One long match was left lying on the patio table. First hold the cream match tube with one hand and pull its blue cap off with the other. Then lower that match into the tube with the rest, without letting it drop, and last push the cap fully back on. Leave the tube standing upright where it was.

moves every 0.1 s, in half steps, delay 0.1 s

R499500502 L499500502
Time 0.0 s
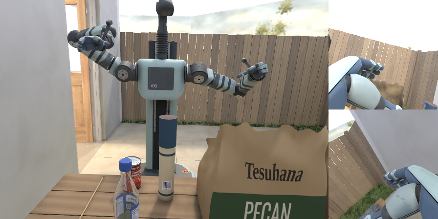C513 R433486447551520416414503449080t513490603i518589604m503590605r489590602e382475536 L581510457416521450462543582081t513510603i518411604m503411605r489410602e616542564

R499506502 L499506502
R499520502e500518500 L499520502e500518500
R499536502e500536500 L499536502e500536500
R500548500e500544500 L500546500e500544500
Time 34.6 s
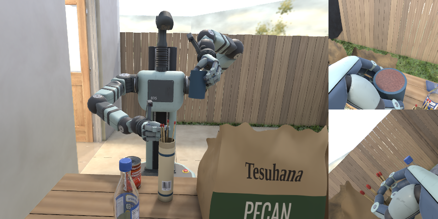C513 R501548392586487451450491414000t515531591i517544592m505537553r492536547e422551482 L526513409442562447433500574045t513491605i518434605m503434605r489437602e580485504

Rt500496500i499506500m500499503r500499503
Rt500493500i499508499m500500505r500499504
Ri498508499m500500505r500499504
Rm500500505r500499505
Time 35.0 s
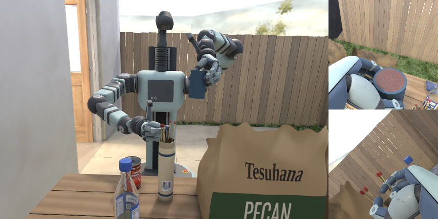C513 R501548392586487451450491414006t515526591i516551591m505537557r492535551e422551482 L526513409442562447433500574045t513492605i518434605m503434605r489438602e580485504

Rt500499500m500500505r500499504
R492498506r500499503
R481498516
R468500526m500500501r500500501
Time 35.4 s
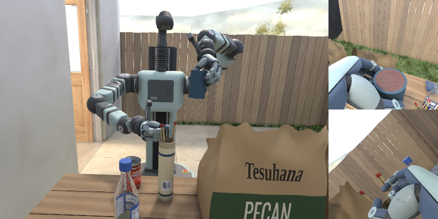C513 R498548394586487451450491414008t515525591i515554591m505537562r492534555e420551483 L526513409442562447433500574045t513492605i518434605m503434605r489438602e580485504

R457504536e449508521
R446510543
R436520551
R434524552
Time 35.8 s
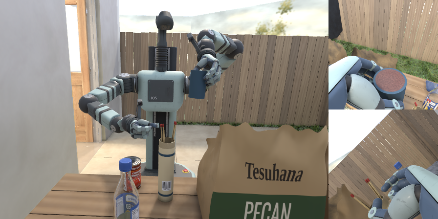C513 R488550402586488451450491414008t515524591i515554591m505537562r492534555e407552489 L526513409442562447433500574045t513492605i518434605m503434605r489438602e580485504

R436526551
R449522542
R463516529
R481508517
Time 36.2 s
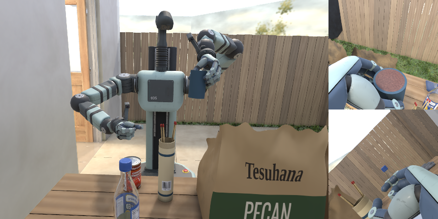C513 R476555411586487451450491414008t515524591i515554591m505537562r492534555e396553496 L526513409442562447433500574045t513492605i518434605m503434605r489438602e580485504

hold
R499502502
hold
hold
L493510496495500505500t501463490r501505499
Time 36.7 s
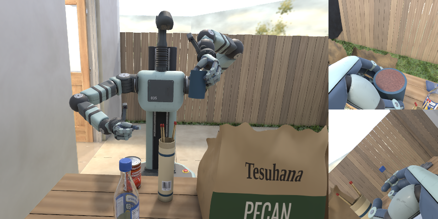C513 R475555411586487451450491414008t515524591i515554591m505537562r492534555e395553497 L526513409442562447433500574045t513492605i518434605m503434605r489438602e580485504

L485524487491500510500
L475540477485500517500
L467552470480500521500
L465558469479500523500
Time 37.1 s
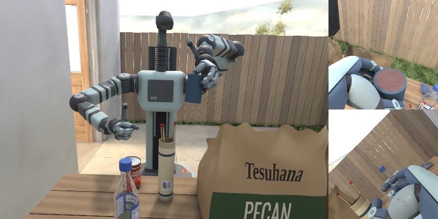C513 R475555411586487451450491414008t515524591i515554591m505537562r492534555e395553497 L521521404436549441433501574045t513492605i518434605m503434605r489438602e581491499

L465552469480500521500
L465536469486500515500
L466522472492500508500
L466510472
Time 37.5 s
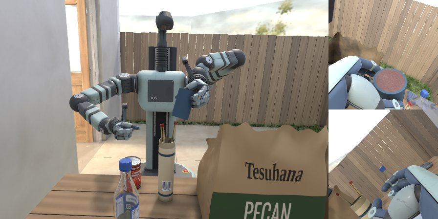C513 R475555411586487451450491414008t515524591i515554591m505537562r492534555e395553497 L514529398431535437433501574045t513492605i518434605m503434605r489438602e577498491

L466506472
L464504471
L466506472502500499500
L478512481509500490500
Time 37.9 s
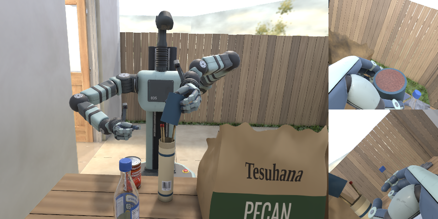C513 R475555411586487451450491414008t515524591i515554591m505537562r492534555e395553497 L505530390431535437433501574045t513492605i518434605m503434605r489438602e568500487

L491520493514500485500
L504524507512500487500
L512524516507500491500
L515524514
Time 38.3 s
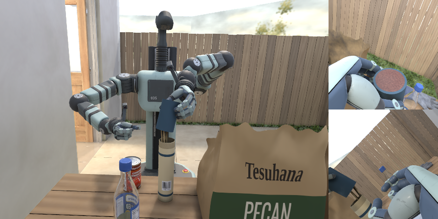C513 R475555411586487451450491414008t515524591i515554591m505537562r492534555e395553497 L506536391435546440433501574045t513492605i518434605m503434605r489438602e565499486

L510520509
L503514505t500463490
hold
hold
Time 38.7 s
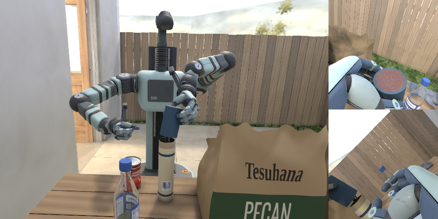C513 R475555411586487451450491414008t515524591i515554591m505537562r492534555e395553497 L507539391435546440433501574045t513492604i518434605m503434605r489437602e567500486

hold
hold
R499500502
hold
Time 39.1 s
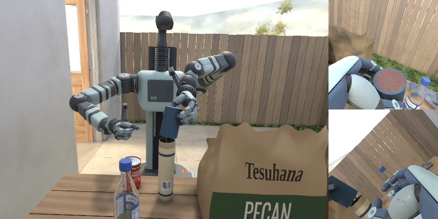C513 R475555411586487451450491414008t515524591i515554591m505537562r492534555e395553497 L507539392435546440433501574045t512492604i518434605m503434605r489437602e567500486

hold
L501506502502500501500
L501512502
L499510498
L495506495
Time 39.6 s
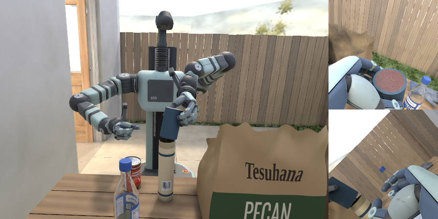C513 R475555411586487451450491414008t515524591i515554591m505537562r492534555e395553497 L507541391435547441433500574045t512492604i518434605m503434605r489437602e566501486

L493502496
L493500496502500499500
L491500495506500493500
L493500496509500490500
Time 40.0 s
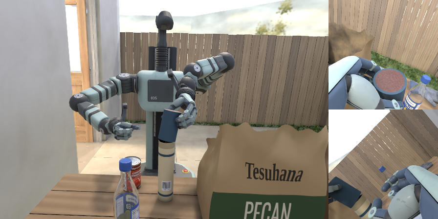C513 R475555411586487451450491414008t515524591i515554591m505537562r492534555e395553497 L505541390436550442433500574045t512492604i518434605m503434605r489437602e563501485

L493498496510500488500
L493498496510500488500
L493500496511500489500
L493500494511500489500
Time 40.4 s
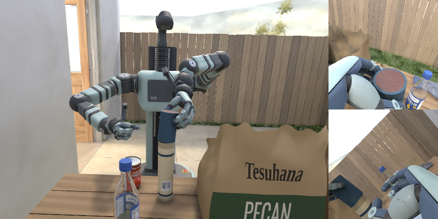C513 R475555411586487451450491414008t515524591i515554591m505537562r492534555e395553497 L504541389440558445433500574045t512492604i518434605m503434605r489437602e557499484

L495500496510500488500
L494502498509500490500
L499504502
L503508503501500498500
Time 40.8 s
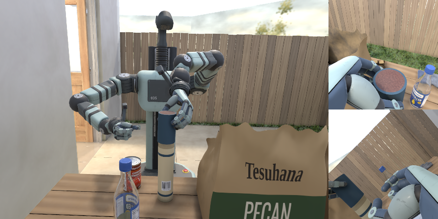C513 R475555411586487451450491414008t515524591i515554591m505537562r492534555e395553497 L502541388445567450433500574045t512492604i518434605m503434605r489437602e552499484

hold
L501502502
hold
hold
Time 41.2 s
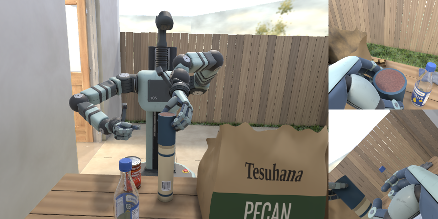C513 R475555411586487451450491414008t515524591i515554591m505537562r492534555e395553497 L503543388445567450433500574045t512492604i518434605m503434605r489437602e552499484

L503504503
L503510503
L501512502
L501512502
L501510502
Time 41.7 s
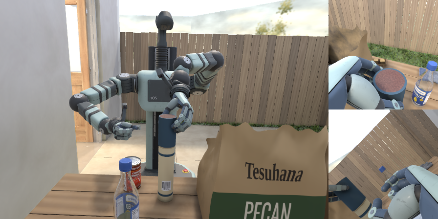C513 R475555411586487451450491414008t515524591i515554591m505537562r492534555e395553497 L503544388445567450433500574045t512492604i518434605m503434605r489437602e553500484

L501514502
L500516500
L500518500
L499518502502500499500
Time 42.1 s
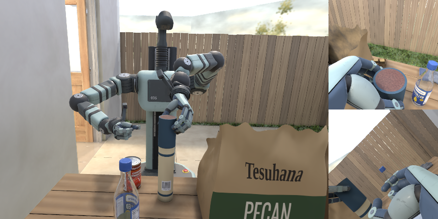C513 R475555412586487451450491414008t515524591i515554591m505537562r492534555e395553497 L503545388445566449433500574045t513492605i518434605m504434605r490438602e553500483

L499516502
L499508502
L499500502
L499494502
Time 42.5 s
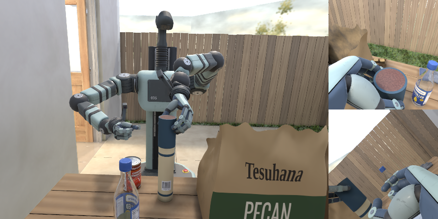C513 R475556412586487451450491414008t515524591i515554591m505537562r492534555e395553497 L503545388445567450433500574045t513492605i518434605m504434605r490438602e553500484

L499488502
L501488502
hold
hold
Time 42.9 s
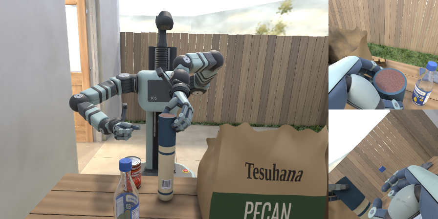C513 R475555411586487451450491414008t515524591i515554591m505537562r492534555e395553497 L503543388445567450433500574045t512492604i518434605m503434605r490437602e552499484

hold
hold
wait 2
L501502502
L501506502
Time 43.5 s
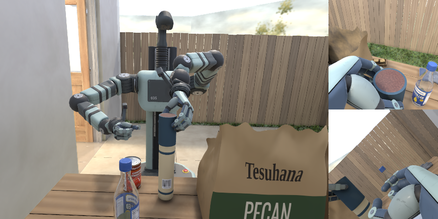C513 R475555411586487451450491414008t515524591i515554591m505537562r492534555e395553497 L503543388445567450433500574045t512492604i518434605m503434605r490437602e553499484

L501508502
L501508502
hold
hold
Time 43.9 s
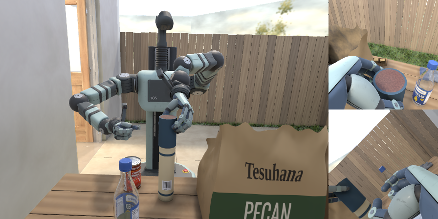C513 R475555411586487451450491414008t515524591i515554591m505537562r492534555e395553497 L503545388445567450433500574045t512492604i518434605m503434605r490437602e553500484

Rt500498500i500502500 Lt501472494i499516497m501510498r501504499
Rt499494501i499506500 Lt500490499i500505499m500503499r500501500
Rt499491501i499509500 Lt500501500i500499500m499500500r500499500
Rt499490501i499510500 Lm500499500
Rt499493500i499507500 Li500499500m500499500r500499500
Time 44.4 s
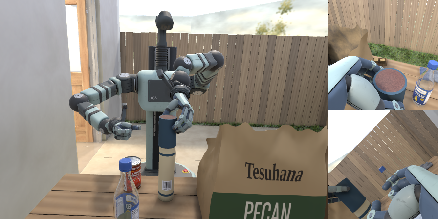C513 R475555411586487451450491414019t514517591i514561591m505537562r492534555e395553497 L504545388445567450433500574049t513494604i518433605m503433605r490437602e553500484

Rt499496499 Lt500499500m500499500r500499500
Lt500502500i500497500m500497500r500497500
Lt500505500i500493500m500494500r500491500
Lt500507500i500490500m500491500r500488500
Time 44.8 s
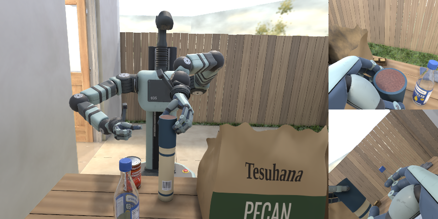C513 R475555411586487451450491414027t513512591i513566591m505537562r492534555e395553497 L503545388445567450433500574052t513495604i518430605m503430605r489434602e553500484

Lt500507500i500490500m500489500r500487500
Lt500507500i500491500m500489500r500489500
Lt500508499i500491499m500489500r500489500
Lt500507499i500492499m500491500
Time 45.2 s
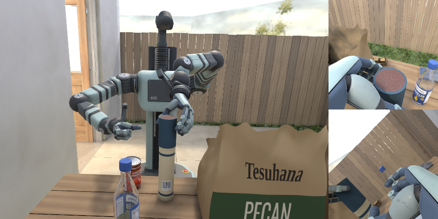C513 R475555411586487451450491414027t513512591i513567591m505537562r492534555e395553497 L503545388445567450433500574078t513506604i518416605m503415605r489416602e553500484

Lt500505499m500495500r500494500
Lr500496500
hold
Rt500498500i500502500 L503498503
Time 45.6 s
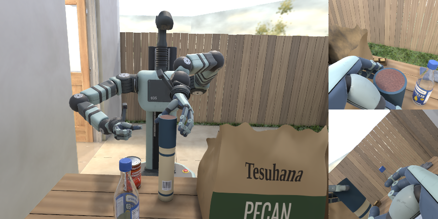C513 R475555411586487451450491414027t513512591i513567591m505537562r492534555e395553497 L503545388445567450433500574081t512511603i518411604m503411605r489410602e553500484

Rt500495502i500505502 L508490508
Rt500492507i500508507 L517482515e523494506
Rt500490510i500510510 L525472523
Rt500489511i500509511 L531462529
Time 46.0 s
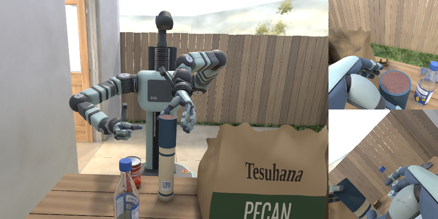C513 R475556411586487451450491414040t513504598i513576599m505537562r492534555e395553497 L507541391445567450433500574081t512511603i518411604m503411605r489410602e558498485

Rt501489507i500509507 L539450538
Rt501490502i500506502 L545446541
Rt499494499i500506499 L543448539
L538454535
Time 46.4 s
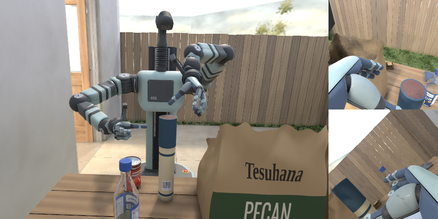C513 R475555412586487451450491414058t514491604i513587605m505537562r492534555e395553497 L516530399445567450433500574081t512511603i518411604m503411605r489410602e568491492

L528466526
Rt500499500 L518478517
L510490509
hold
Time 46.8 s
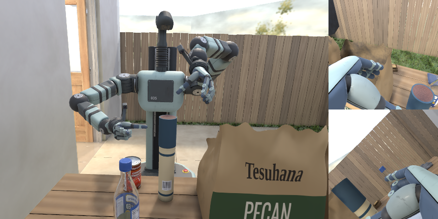C513 R475555411586487451450491414061t513489603i513589604m505537562r492534555e395553497 L520525403445567450433500574081t512511603i518411604m503411605r489410602e572488496

L499500502
hold
hold
hold
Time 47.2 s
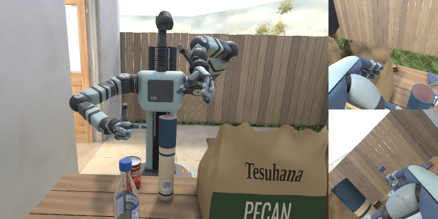C513 R475555411586487451450491414061t513490603i513589604m505537562r492534555e395553497 L520525403445567450433500574081t512511603i518411604m503411605r489410602e572488496

hold
hold
hold
hold
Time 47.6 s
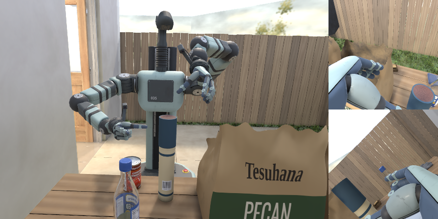C513 R475555411586487451450491414061t513490603i513589604m505537562r492534555e395553497 L520525403445567450433500574081t512511603i518411604m503411605r489410602e572488496

done
